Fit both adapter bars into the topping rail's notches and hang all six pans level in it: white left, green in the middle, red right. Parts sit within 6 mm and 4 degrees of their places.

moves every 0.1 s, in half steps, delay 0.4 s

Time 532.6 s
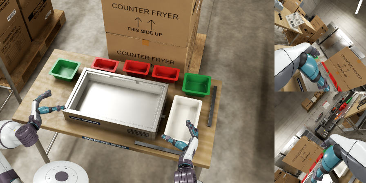C551 R539826452449515585586502551119t521486652i530630654m506630655e574927371 L384834505574520564566492425119t521513652i530370654m506370654e272883477

hold
R500498500 L500498500
R499492498e501492497 L499490498e512502509
R501482497e499482494 L501480497e521502518
R501472497e498474492 L501472497e523496517
R501466497e498466492 L501466497e519488510
R498458496e497460490 L499458498e518482508
R498450496e498452488 L499452498e520474507
R499444498502500499500e499444485 L501444497502500499500e522468506
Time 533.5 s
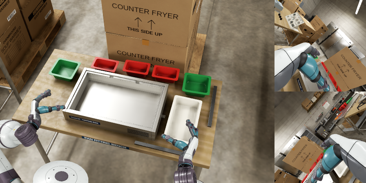C551 R539823452449514585586502551119t521486652i530630654m506630655e573923370 L384831505575521563566492425119t521513652i530370654m506370654e275883480

R502448499e500448487 L499448498e519470506
R500458500e499456489 L500458500e515474503
R500464500e496464493 L501464502e511474499
R500458500e497458490 L500458500e510470497
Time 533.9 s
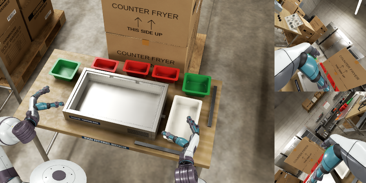C551 R539814451449514585586502551119t521486652i530630654m506630655e573913368 L384822504575520563566492425119t521513652i530370654m506370654e279878481

R499456498e498458492 L500458500e510468497
R499460498e498460492 L500460500e510470497
R500464500e496464493 L501464502e510472497
R501460502e498458492 L500458500e510468497
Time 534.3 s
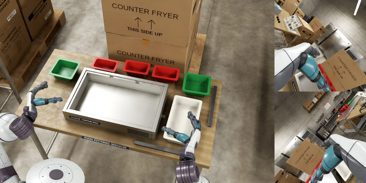C551 R539805452449514585586502552119t521486652i530630654m506630655e573904365 L384813504575520564566492425119t521513652i530370654m506370654e282872481

R500462500e499460494 L500460500e510470497
R500464500e497464495 L500464500e508474498
R500460500e498460492 L500462500e510472497
R501458502e498456492 L500460500e510468497
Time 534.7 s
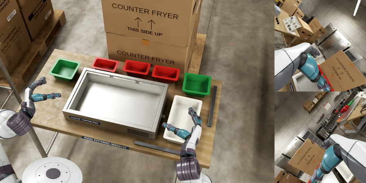C551 R539796451449514585586502552119t521486652i530630654m506630655e572896364 L384805504575520564566492425119t521513652i530370654m506370654e283866480

R500460500e499458494 L500460500e511468499
R500464500e498464496 L500464500e509472500
R500462500e499462494 L501462502e511472499
R501458502e498456492 L501458502e512468501
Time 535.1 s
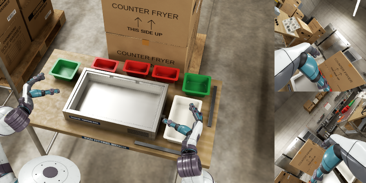C551 R539788451449514585586502552119t521486652i530630654m506630655e572887362 L384796504575520564566492425119t521513652i530370654m506370654e285860480

R500456500e499456494 L500456500e512468501
R500456500e499454494 L500456500e514468501
R500456500e499454494 L501456502e514466501
R501454502e499452494 L501456502e514466501
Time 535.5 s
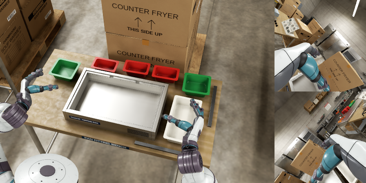C551 R539780452449514585586502552119t521486652i530630654m506630655e572879361 L384788504575520564566492425119t521513652i530370654m506370654e287854480

R501454502e500450496 L500454500e515464503
R500460500e500458496 L500460500e513470502
R500464500e498464496 L500464500e512472501
R500458500e500458496 L500458500e514470501
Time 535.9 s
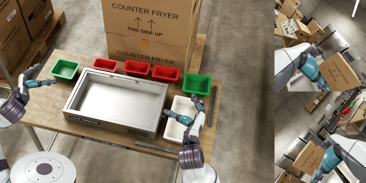C551 R539771451449514585586501552119t521486652i530630654m506630655e572870360 L384779504575520564566492425119t521513652i530370654m506370654e290847480

R500456500e500456496 L500458500e515468503
R500462500e500460496 L500462500e515472503
R500466500e498466496 L501466502e514476501
R500460500e498458496 L501460502e520472503
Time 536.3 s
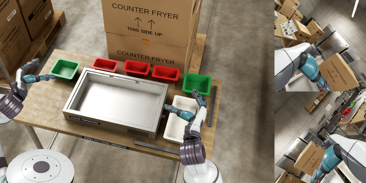C551 R539763452449514585586502552119t521486652i530630654m506630655e572861359 L384771504575520564566492425119t521513652i530370654m506370654e293841480

R500458500e498456496 L500458500e522472504
R501462502e499460498 L500462500e524478503
R501470502e496470502 L499470503e521484500
R501480502e496480505 L502480504498500501500e521492500
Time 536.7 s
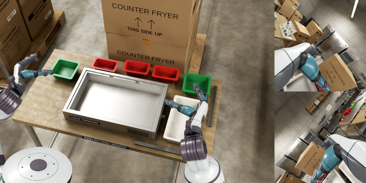C551 R539755452449514585586502552119t521486652i530630654m506630655e571853358 L384763504575520564566492425119t521513652i530370654m506370654e296836481

R499490503498500501500e496486502 L502490504e522502504
R500496504 L501496502e523506505
L501502502e516508505
hold
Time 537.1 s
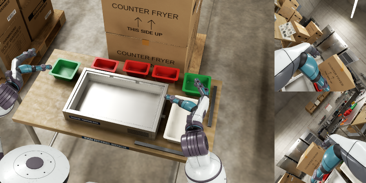C551 R539747452449514585586502552119t521486652i530630654m506630655e571846358 L384756504575520564566492425119t521513652i530370654m506370654e300832481

hold
hold
Rt500507501i500502499m500491500
Rt497511502
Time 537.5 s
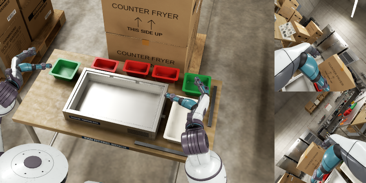C551 R539747453449515585586502552119t521486652i530630654m506630655e571846358 L384755505575521563566492425119t521513652i530370654m506370654e303834482

R500500500t497529504i500500499
Rt496530503i500496501
Rt499529501i500494501
Rt502529499i500492502
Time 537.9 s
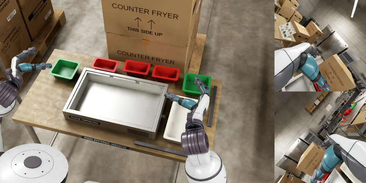C551 R539747453449515585586502552116t521491653i530630653m506625655e571845358 L384755505574521563566492425119t521513652i530370654m506370654e303834482

Rt504527497i500494501
Rt504521497
Rt502512497
Rt501507498
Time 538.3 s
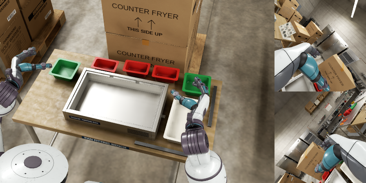C551 R539747453449515585586502552078t518525656i530625654m506621655e571846358 L384755505575521563566492425119t521513652i530370654m506370654e303834482

hold
hold
R496522502496498493500
R494548506492494486500
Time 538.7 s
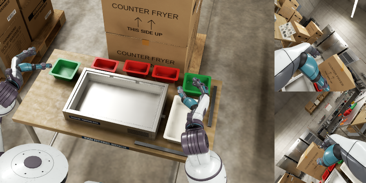C551 R539747453449515585586502552051t522550653i530621655m506621655e571846358 L384755505575521563566492425119t521513652i530370654m506370654e303834482

R492576511487492480500
R492594514484490475500
R487606514481488469500
R484608513480486468500
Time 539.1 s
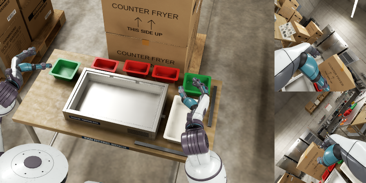C551 R539750453448518584585500552048t522552652i530621655m506621655e570849359 L384755505575520563566492425119t521513652i530370654m506370654e303834482

R484608513480486468500
R484608513481488469500
R485608515481488469500
R484608516480488468500
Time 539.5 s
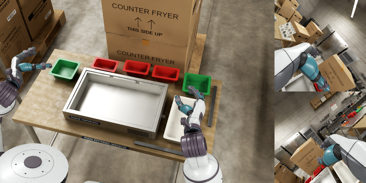C551 R536770455448536577580491559048t522552652i530621655m506621655e566862361 L384755505575521563566492425119t521513652i530370654m506370654e303834482

R484608516480486468500
R483610514480486468500
R484610516481488469500
R483610514481488469500
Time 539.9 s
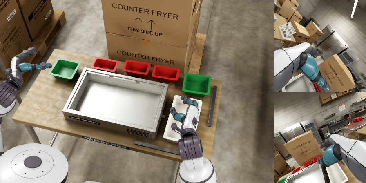C551 R533793457451557566572483567048t522552652i530621655m506621655e561873359 L384755505575521563566492425119t521513652i530370654m506370654e303834482

R484610516481488469500
R483610514480488468500
R481610515480488468500
R481610515481488469500
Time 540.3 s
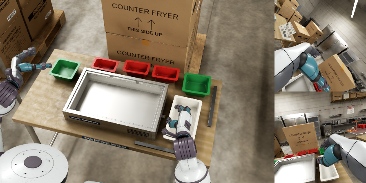C551 R530817460461575553561477576048t522552652i530621655m506621655e557881353 L384755505575521563566492425119t521513652i530370654m506370654e303834482

R481610515481488469500
R481610515481488469500e496502472
R481612515481486469500e498498476
R481612515481486469500
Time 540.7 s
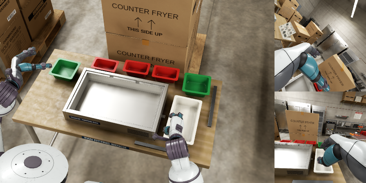C551 R527840462475589539548476584048t522552652i530621655m506621655e554884345 L384755505575521563566492425119t521513652i530370654m506370654e303834482

R483612511485490472500
R487606509488492477500
R491590505493494488500
R495568503497496495500
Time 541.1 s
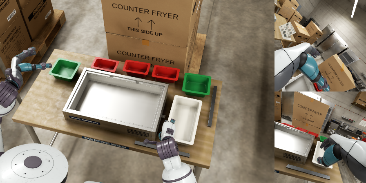C551 R524863465492597525535479591048t522552652i530621655m506621655e554883340 L384755505574521563566492425119t521513652i530370654m506370654e303834482

R498538501
hold
hold
R500500500
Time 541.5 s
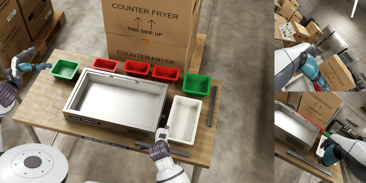C551 R522884466504598517527483595048t522552652i530621655m506621655e552886336 L384755505574521563566492425119t521513652i530370654m506370654e303834482

R500504500
R505524504
R507548510
R507578510
